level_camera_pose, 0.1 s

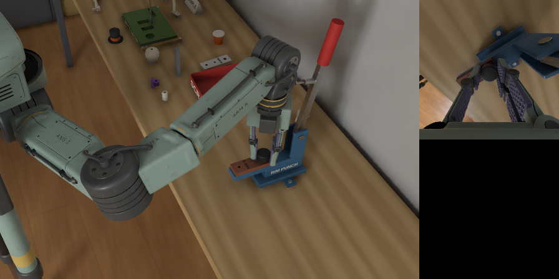R 128 846 798, 0 100 0, 99 0 -14, 28. Base. Camera 927, 1 71 70, 100 -1 0
R532711449500600500599500486028 B500500500

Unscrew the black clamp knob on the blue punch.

R532711449500600500592500539000
